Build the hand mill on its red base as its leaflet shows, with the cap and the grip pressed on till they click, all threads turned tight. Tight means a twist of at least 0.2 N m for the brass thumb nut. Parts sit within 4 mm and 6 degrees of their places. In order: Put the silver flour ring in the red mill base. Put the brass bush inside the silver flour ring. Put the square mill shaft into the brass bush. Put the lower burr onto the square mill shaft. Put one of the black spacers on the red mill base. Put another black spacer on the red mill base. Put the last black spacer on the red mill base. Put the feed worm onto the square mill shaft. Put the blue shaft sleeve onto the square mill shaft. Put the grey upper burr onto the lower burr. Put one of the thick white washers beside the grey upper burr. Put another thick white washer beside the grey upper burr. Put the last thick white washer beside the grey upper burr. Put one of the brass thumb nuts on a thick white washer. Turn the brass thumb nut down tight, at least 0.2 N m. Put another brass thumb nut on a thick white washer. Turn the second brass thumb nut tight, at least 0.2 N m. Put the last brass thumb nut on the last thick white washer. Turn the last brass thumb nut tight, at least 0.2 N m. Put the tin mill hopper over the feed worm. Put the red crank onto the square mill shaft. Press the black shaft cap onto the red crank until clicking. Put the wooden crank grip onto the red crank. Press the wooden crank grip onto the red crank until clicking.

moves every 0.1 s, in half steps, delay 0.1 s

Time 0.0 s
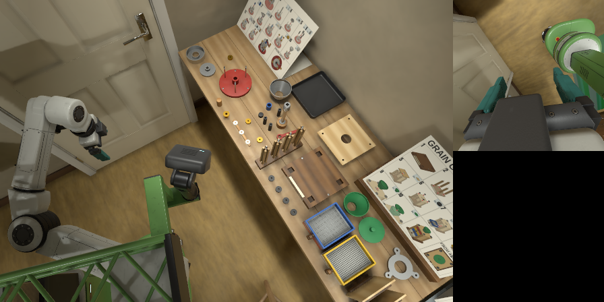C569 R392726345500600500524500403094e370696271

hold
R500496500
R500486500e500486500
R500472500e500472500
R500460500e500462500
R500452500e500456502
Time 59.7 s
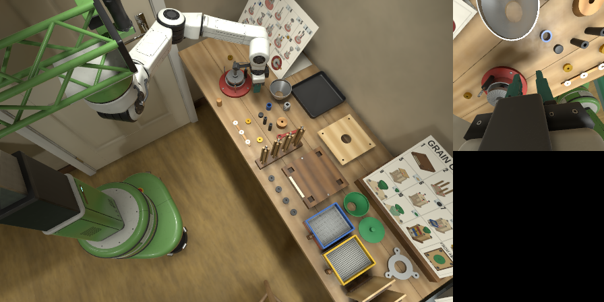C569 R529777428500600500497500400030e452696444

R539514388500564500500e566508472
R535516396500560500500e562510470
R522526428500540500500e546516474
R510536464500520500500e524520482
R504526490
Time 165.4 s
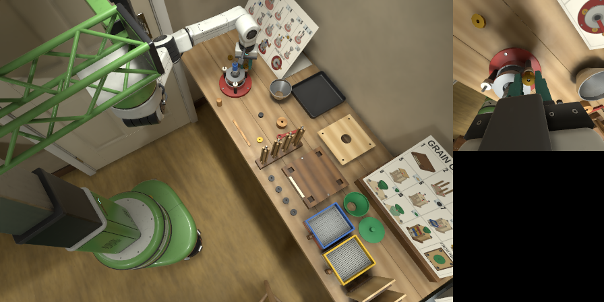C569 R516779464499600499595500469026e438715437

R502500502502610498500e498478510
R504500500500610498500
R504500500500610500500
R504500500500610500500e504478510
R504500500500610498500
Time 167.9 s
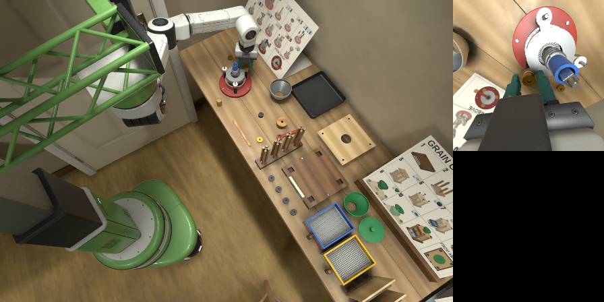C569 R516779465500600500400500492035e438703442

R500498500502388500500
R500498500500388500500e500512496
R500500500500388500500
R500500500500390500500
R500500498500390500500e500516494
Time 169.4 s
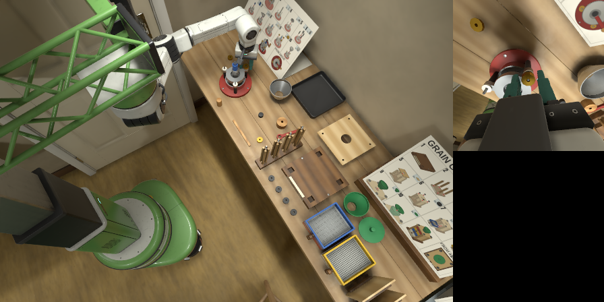C569 R516779465500600500600500504035e438717436

R500498500500388500500e504520488
R500500500500390500500
R500500500500390500500
R500500498500388500500e504522488
R500498500500388500500
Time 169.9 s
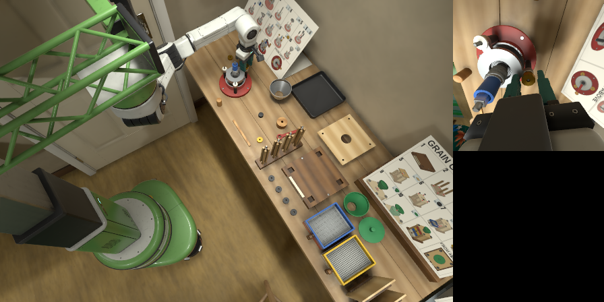C569 R516779465500600500548500588035e440724433

R500498500500396500479
R500500498500432500500
R500500500502472500500
hold
hold
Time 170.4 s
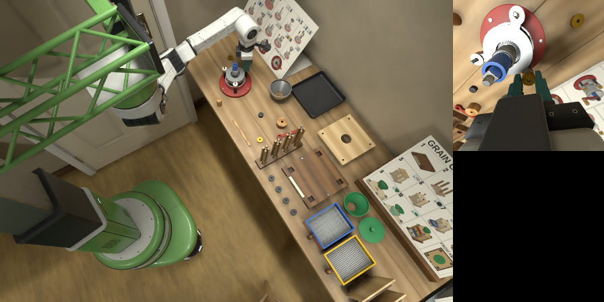C569 R516779465500600500498500600026e441727430

hold
hold
R500500500500546500500e496484510
R500500500500592500500
R500500500500610500500
R500500500500612500500e494472518
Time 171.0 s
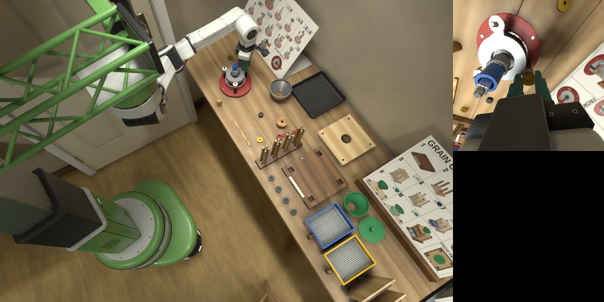C569 R516779465500600500549500587026e440724433

R500500500500612500500
R500500500500612500500
R500500500500612500500e496476514
R500500500500612500500
R500500502500612500500
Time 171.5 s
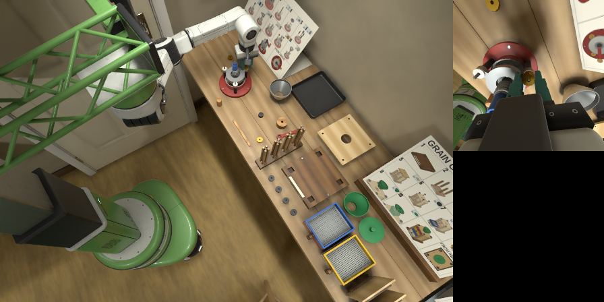C569 R516779464500600500600500502026e438717436

R502500502500612500500e500474512
R502500502500612500500
R502500500502612500500
R502500500502612498500e498482508
R502500500500612498500
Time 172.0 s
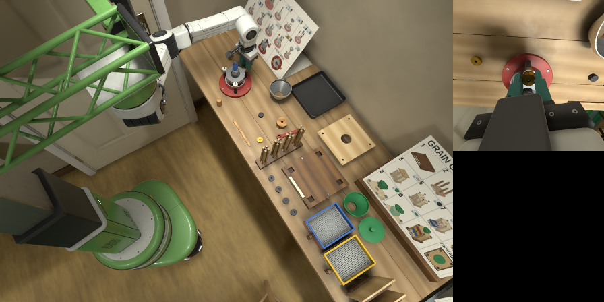C569 R516779465500600500553500415026e438712439

R502500500500612500500e502478510
R502500500500614500500
R502500500500614500500
R502500500500612500500e502482506
R502500500500612500500
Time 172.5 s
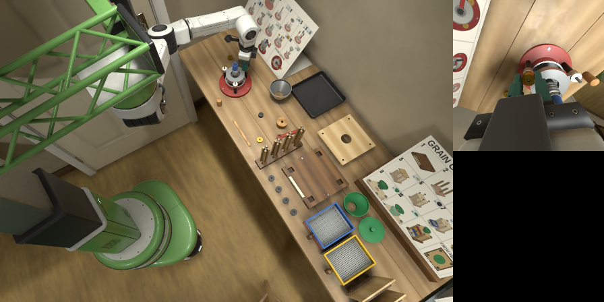C569 R516779465500600500454500411026e438707441

R502500500500612500500
R502500500500612500500e502482506
R502500498498612500500
R502500498498612500500
R502500498500612500500
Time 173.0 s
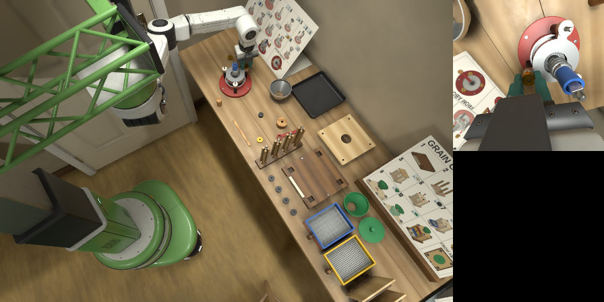C569 R516779465500600500400500494026e438703442

R500500498500612500500e502484504
R500500498500612500510
R500500498500612500509
R500500498500598500500
R500500498500520500500e502496502
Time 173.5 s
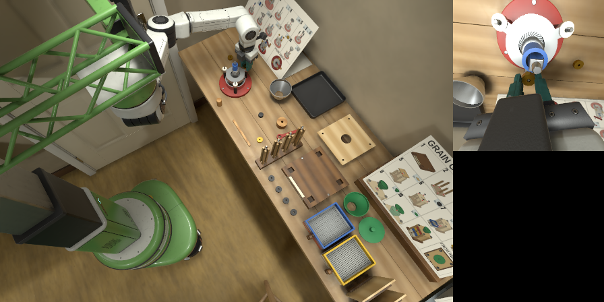C569 R516779464500600500443500582036e439700443

R500498502500438500500
R500498502500396500500
R500500500500388500500e498512496
R500500498500388500500
R498500500500388500500e498508498
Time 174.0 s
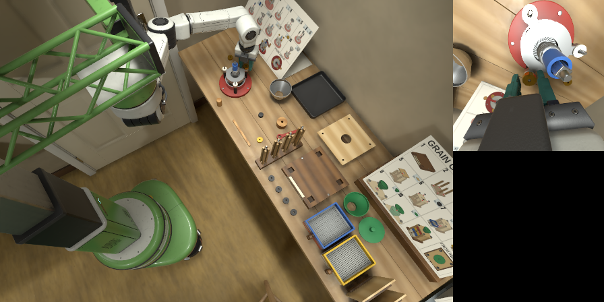C569 R516779465500600500401500513035e439703442

R498498500500388500500
R500498500500388500500
R500500500500388500500e500512496
R500500500500390500500
R500498500500390500500
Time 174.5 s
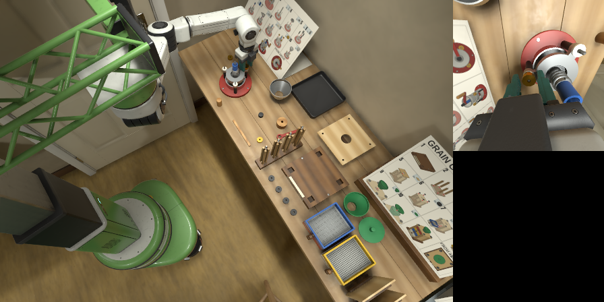C569 R516779465500600500438500421035e438706441

R500500498500388500500e500516494
R500500498500388500500
R500498500500388500500
R500500498500388500500e502516494
R500500500500388502500
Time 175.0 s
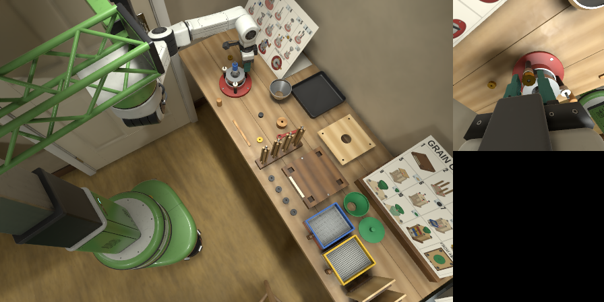C569 R516779465500600500536500407035e438710439

R500500500500390500500
R500500500500390500500e500520492
R500498500500388500500
R502498498500388500500
R500500498500388500500e502518490
